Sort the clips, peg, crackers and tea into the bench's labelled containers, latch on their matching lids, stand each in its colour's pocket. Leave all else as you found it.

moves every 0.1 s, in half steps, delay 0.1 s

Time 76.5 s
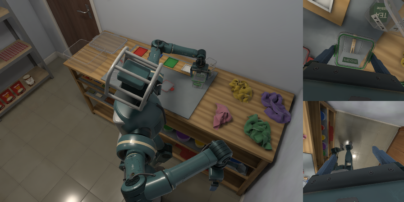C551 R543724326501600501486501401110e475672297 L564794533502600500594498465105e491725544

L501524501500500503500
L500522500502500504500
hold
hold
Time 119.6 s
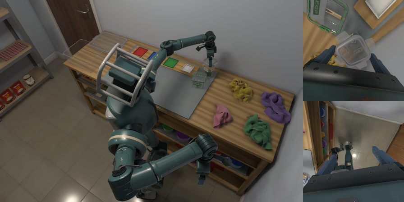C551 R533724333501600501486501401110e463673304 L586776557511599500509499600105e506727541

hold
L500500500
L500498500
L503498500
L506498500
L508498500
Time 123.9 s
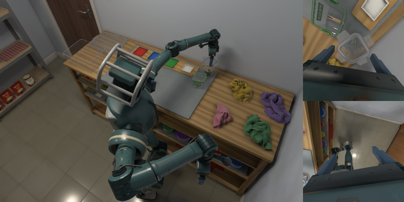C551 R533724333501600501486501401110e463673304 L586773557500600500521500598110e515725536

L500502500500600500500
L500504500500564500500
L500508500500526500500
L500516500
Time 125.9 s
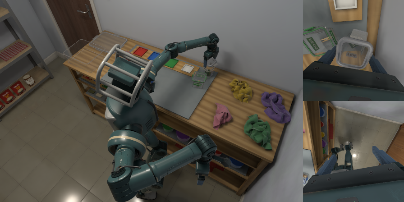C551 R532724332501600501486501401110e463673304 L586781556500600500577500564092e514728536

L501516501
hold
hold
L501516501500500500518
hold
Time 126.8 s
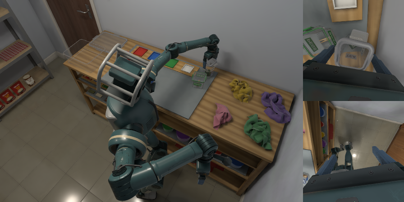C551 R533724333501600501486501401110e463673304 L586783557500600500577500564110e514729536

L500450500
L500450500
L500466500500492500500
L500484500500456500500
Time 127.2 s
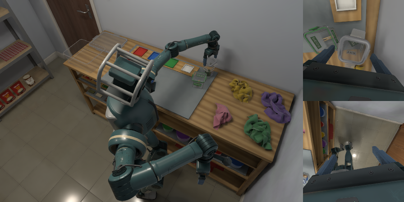C551 R533724333501600501486501401110e463672304 L586775557500600500577500564110e514726536

L500496500500416500500
L500500500500396500500
L500502500500394500500
L500500500500394500500
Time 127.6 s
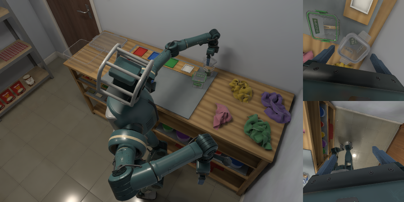C551 R533724333501600501486501401110e463673304 L586773557500600500537500593110e514725536

L500500500500392500500
L500500500500392500500
L500502500500400500500
L500506500500436500500
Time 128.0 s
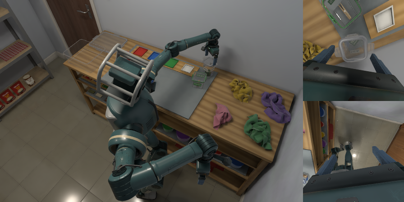C551 R533724333501600501486501401110e463673304 L586773557500600500461500592110e514726536

L500512500500474500500
L500518500
L500524500e500500503
L500530500
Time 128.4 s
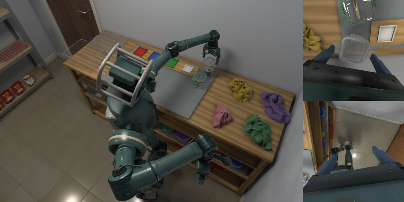C551 R533724333501600501486501401110e463673304 L586775557500600500436500576110e514727536

L500530500499502499460
L500522500496502499460
L501512501497500497460
L503514497497500497490
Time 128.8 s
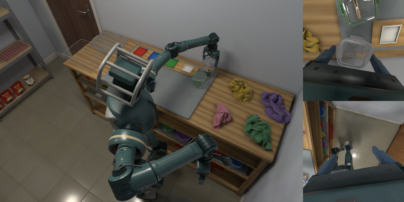C551 R533724333501600501486501401110e463672304 L586780557500600499436501577100e514728536

L504522496497500497490
L503526497500500500490
L501528501504500504490
L499530504506500508500
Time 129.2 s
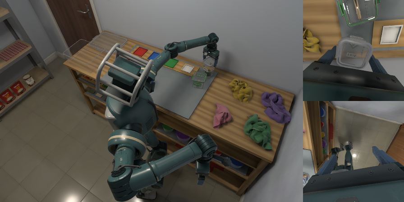C551 R532724333501600501486501401110e463672304 L586781557502600499436502577092e513728536

L497532506507500510500
L496532507509500508500
hold
L497526506503500506500
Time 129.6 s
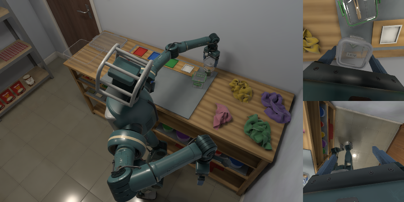C551 R532724332501600501486501401110e463672304 L587780556500600500436500577092e515728536

L499520504500500503500
L500518503
L499518501501500501500
hold
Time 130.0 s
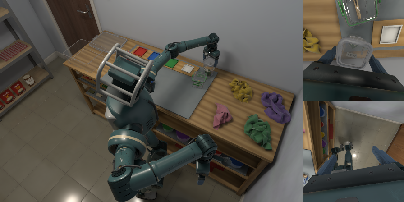C551 R532724333501600501486501401110e463672304 L586780556501600499436501577092e514728536

hold
L500486500
L499454499
L499420499
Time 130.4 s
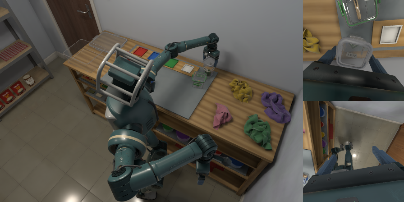C551 R533724333501600501486501401110e463672304 L586780556500600500436501577092e514728536

L496402499
L489398503500498500500
L476404508499494501500
L447428519499488501500
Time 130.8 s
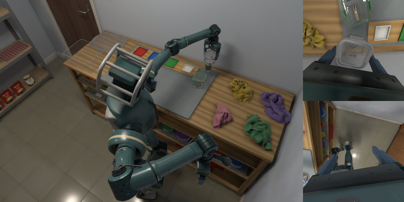C551 R533724333501600501486501401110e463672304 L585761557500600500436500576092e514721536

L419454529500484500500
L403484538500482500500
L401506537500480500500
L402528535499480501500
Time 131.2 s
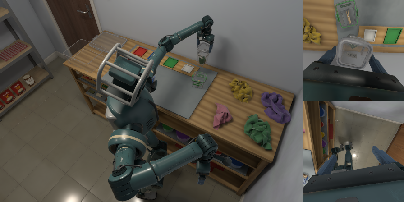C551 R533724333501600501486501401110e463672304 L570750562500600500428500569092e502720543

L408542532499482501500
L420556527499484501500
L439566520500488500500
L464560513500492500500
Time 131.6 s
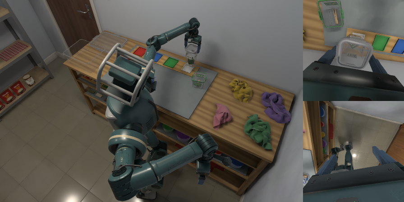C551 R533724333501600501486501401110e463672304 L551758570500600500419500559092e481723550

L483546506e475506504
L496524502e492506503
Le497504500
L500498500
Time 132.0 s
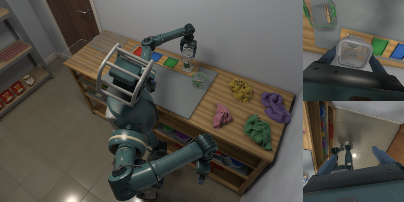C551 R533724333501600501486501401110e463673304 L546769571500600500417500556092e474724551

hold
L500500500
L501502501
L506512514500498500500
L512526525500496500500
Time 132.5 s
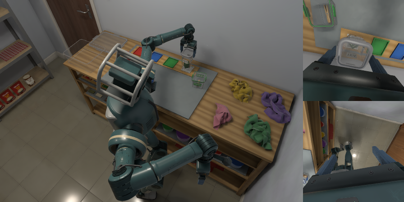C551 R533724333501600501486501401110e463672304 L546769572500600500417500556092e475724551

L512536525
L508538512
L502532504
L500524500501500499516
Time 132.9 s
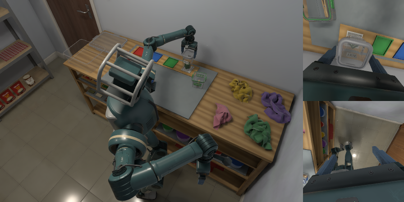C551 R533724333501600501486501401110e463672304 L549775576499600500416500554092e478724551

L499514501
hold
hold
hold
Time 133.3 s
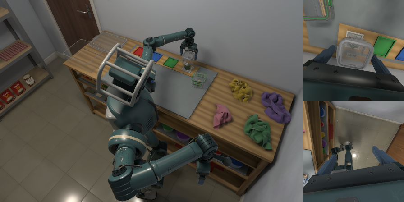C551 R533724333501600501486501401110e463672304 L548779576500600500416500554108e477724551

hold
L500480500
L501458499
L506444484500498500500
L514444464499494501500
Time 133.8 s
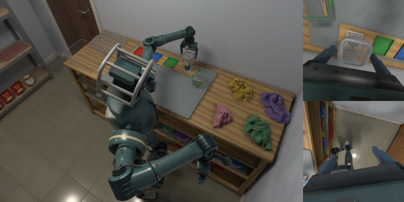C551 R533724333501600501486501401110e463672304 L548775576500600500416500554108e477724551

L526458437499490501500
L533478416500488500500
L538498405500488500500
L538510405500486500500
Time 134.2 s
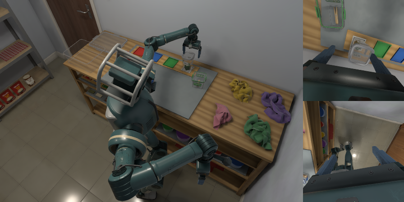C551 R533724333501600501486501401110e463672304 L553766564500600500413500549108e480724550

L537522406500486500500
L534532409500486500500
L531542419499488501500
L527548432499490499500
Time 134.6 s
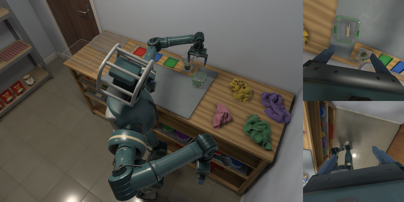C551 R533724333501600501486501401110e463672304 L561770544500600501408500540108e486724549

L519546455499494499500
L510538477
L503522494
hold
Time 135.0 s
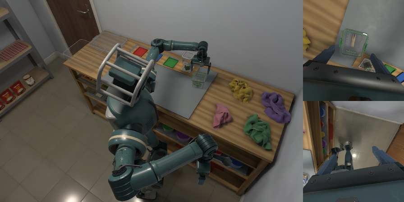C551 R533724333501600501486501401110e463672304 L565779533500600500406500535108e490726548

L500500500
hold
L500502500
L500518500500498500500
L500536500
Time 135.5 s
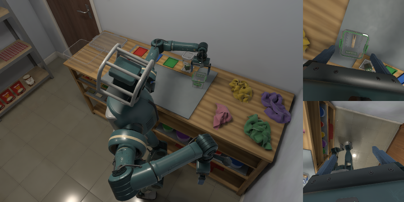C551 R533724333501600501486501401110e463672304 L565780533500600500407500536108e490726548

L501550499
L500556497
L499546499
L500534500
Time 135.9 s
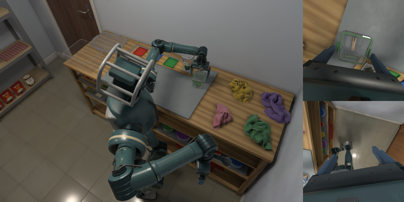C551 R533724333501600501486501401110e463672304 L565790533500600500406500535108e491727548

Re499500499 L500524500e504496498
L500520500
L500510500
hold
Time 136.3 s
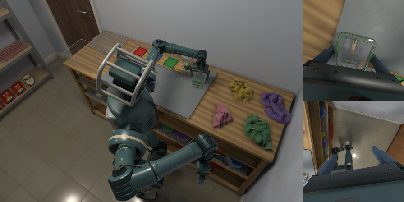C551 R533724333501600501486501401110e463672304 L565796533500600500406500535108e492727548

hold
L500500500500500500460
L500500500500500500460
L500500500500500500460
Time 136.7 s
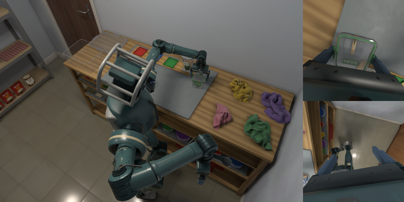C551 R533724333501600501486501401110e463672304 L564796533500600500406500535106e492727547

L500500500500500500490
L500500500500500500490
L500500500500500500490
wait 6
Le500508497
hold
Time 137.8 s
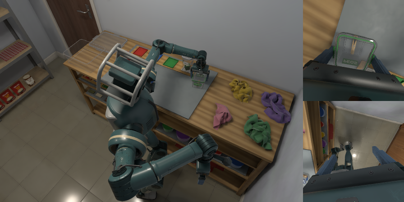C551 R533724333501600501486501401110e463672304 L565796533500600500406500535105e492727547

hold
Re500498500 Le500512500
L501498501
hold
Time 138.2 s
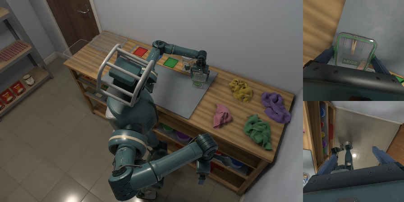C551 R533724333501600501486501401110e463673304 L565796533500600500406500535105e491729548

Re500498500 L501492501e499510499
L500474500
L499452499
L501422499
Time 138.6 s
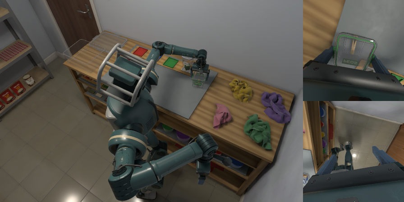C551 R533724333501600501486501401110e463673304 L564793533500600500406500535105e491731548

L499406501
L495398506
L489396512
L482396519501502501500
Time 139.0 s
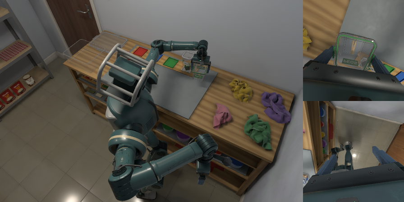C551 R533724333501600501486501401110e463673304 L564773534500600500406500535105e490728548

L474400528
L466408537500504500500
L462424541500504500500
L470452532500504500500
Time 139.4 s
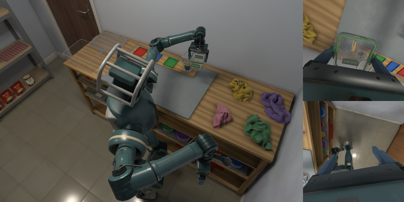C551 R533724333501600501486501401110e463673304 L558753540500600500407500537105e489725548

L482478519
L488488513
L488488513500502500500
L486488515
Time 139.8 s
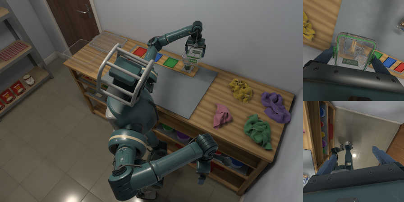C551 R533724333501600501486501401110e463673304 L554748545500600500408500538105e486724549

L486490515
L486490515500502500500
L486488515e487490502
L488484516500502500500e489492500
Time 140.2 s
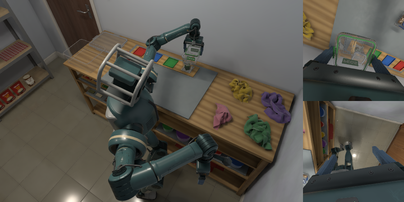C551 R533724333501600501486501401110e463673304 L551745548500600500408500540105e483723550

Re500500500 L472480534501504501500e453434501
L449480559501508501500e419390494
L427478582503510500500e399356483
L416472594504514498500e403364476
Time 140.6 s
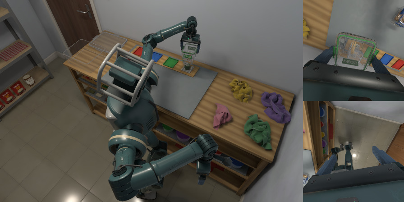C551 R533724333500600501486501401110e463672304 L545745555499600498409500541105e477718550

L420490590504512498500e425422478
L428526581500510500500e447480489
L437548575499508501500
L436554569501506501500
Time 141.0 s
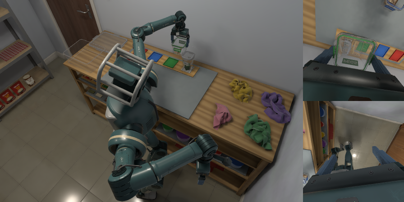C551 R533724333501600501486501401110e463672304 L529746574500600499413501549105e460701547

L440562562501506501500
L449572556501506501500
L458584548500506500500
L465592541
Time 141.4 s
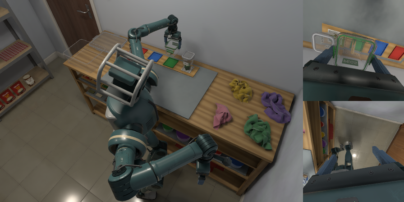C551 R533724333501600501486501401110e463672304 L518760587500600500415500552105e454702546

L473592529500504500500
L481590521
L491574510
L496554504
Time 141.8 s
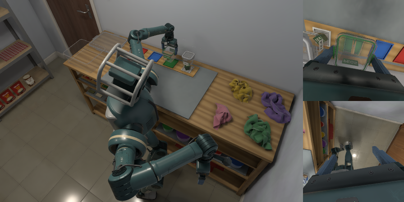C551 R533724333501600501486501401110e463672304 L512780593500600499416500554105e454706548

L499528501
hold
hold
hold
hold
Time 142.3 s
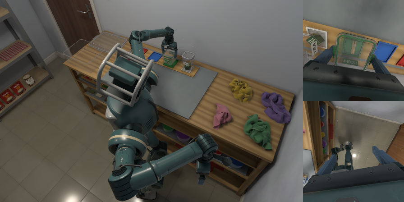C551 R533724333501600501486501401110e463672304 L512785594500600500416500554105e456708548

L508510512
L514524523501500501500
L514534521
L509534511
